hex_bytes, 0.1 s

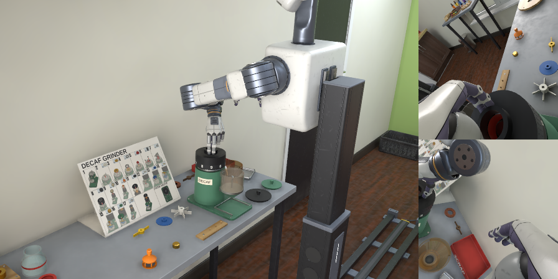R 200 566 1971, 0 100 0, -99 0 16, 96, tips 15 -12 123, 21 106 124, 4 106 125, -13 107 122, -28 104 102. L 28 709 1757, 1 100 0, -4 0 100, 54, tips 16 -11 125, 24 -79 125, 6 -80 126, -10 -43 56, -22 -42 51. Base. Camera 961, 1 36 93, 100 -3 0

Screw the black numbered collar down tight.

80080080080080080000080080080080080080080080080080080080080080080080080080080080080099180381A8007FD7EA809800800800800800800800800800800800800
